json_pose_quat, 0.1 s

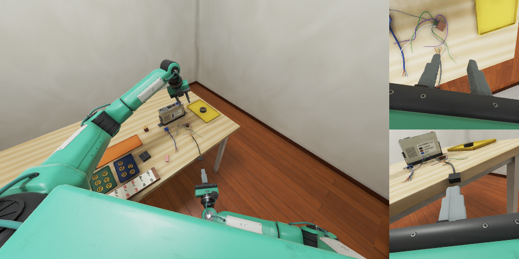R 431 34 4, 95 32 2, 32 -94 -7, 0. L 727 205 224, 15 -23 -96, 44 -86 27, 43. Camera 132 17 684, 65 14 -75, 21 -98 0
{"right": {"position": [0.431, 0.034, 0.004], "rotation": [0.140, -0.695, -0.091, -0.699], "gripper": 0.000}, "left": {"position": [0.727, 0.205, 0.224], "rotation": [0.128, 0.963, 0.234, 0.045], "gripper": 0.043}}

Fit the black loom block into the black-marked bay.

{"right": {"position": [0.436, 0.035, 0.004], "rotation": [0.143, -0.696, -0.088, -0.698], "gripper": 0.036}}
